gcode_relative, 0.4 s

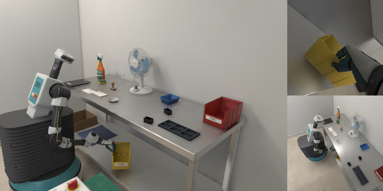R 436 -361 351, 22 -32 -92, 88 -35 33, 0, tips 15 41 124, 20 54 125, 5 51 126, -13 49 122, -29 49 109. Camera -483 -1653 1414, 66 67 -33, 72 -70 3

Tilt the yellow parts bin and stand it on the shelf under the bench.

G91 G1 X24.7 Y3.3 Z-33.1 A1.2 B-0.5 C2.1 S0.3
M100 (middle) -0.2 5.4 3.4
M100 (little) 1.0 -0.5 -0.5
